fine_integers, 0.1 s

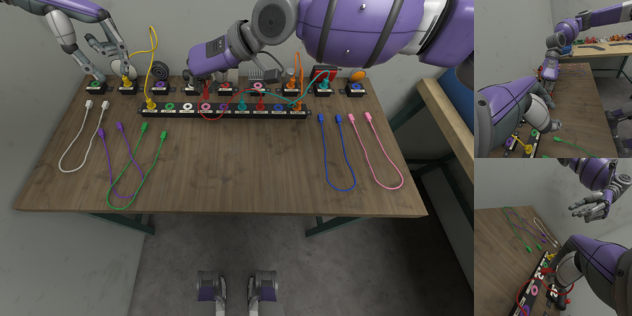R 523 75 147, 28 19 -94, -11 98 17, 1, tips 16 36 124, 17 59 125, 7 45 63, -10 43 55. L 460 228 244, -36 -18 -91, -45 89 0, 14, tips 15 -26 125, 15 -67 125, 7 -43 74, -10 -40 66. Base. Head 0 62. Camera 155 0 483, 47 0 -88, 0 -100 0
52267,7512,14705,-1158,28306,2627,122,1600,3555,12352,1691,5881,12462,656,4473,6293,-1007,4287,5549,46011,22756,24412,6351,-26571,1327,1415,1520,-2587,12462,1528,-6679,12482,667,-4325,7398,-1013,-3987,6620,0,0,0,14,10801

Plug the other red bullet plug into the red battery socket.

54947,6456,14280,-2620,26914,2530,0,1900,5355,11752,1909,4219,11765,650,4454,6308,-1003,4244,5594,46013,22761,24404,6349,-26570,1324,1408,1494,-2588,12461,1515,-6707,12486,658,-4352,7341,-1012,-3990,6564,-7,1,0,18,10796
